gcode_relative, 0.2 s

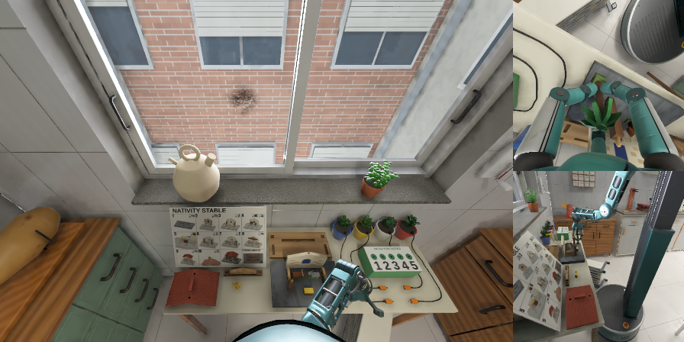R 453 -182 76, -1 4 -100, -41 91 4, 8, tips 0 -11 151, 11 6 152, -12 7 152. Base. Head 25 43. Camera 105 35 949, 66 31 -68, 42 -91 0

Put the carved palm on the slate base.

G91 G1 X-0.2 Y0.0 Z-5.1 A0.0 B0.0 C0.0 S0.0
